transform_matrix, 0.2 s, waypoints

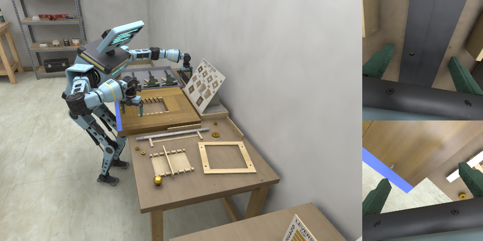R 412 -305 938, 0 0 -100, 100 -1 0, 110. L 540 657 812, 1 -1 -100, -86 -51 0, 88. Base. Camera 994 -1462 1712, -19 82 -54, 97 25 4
right matrix: 0.009 1.000 -0.001 0.412 1.000 -0.009 0.000 -0.305 0.000 -0.001 -1.000 0.938; gripper: 0.110
left matrix: 0.507 -0.862 0.006 0.540 -0.862 -0.507 -0.005 0.657 0.007 -0.002 -1.000 0.812; gripper: 0.088
base: 0.000 0.000 0.000

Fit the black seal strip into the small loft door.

right matrix: 0.006 1.000 0.003 0.413 1.000 -0.006 0.007 -0.305 0.007 0.003 -1.000 0.937
left matrix: 0.496 -0.868 0.010 0.540 -0.868 -0.496 -0.007 0.657 0.011 -0.005 -1.000 0.812; gripper: 0.040
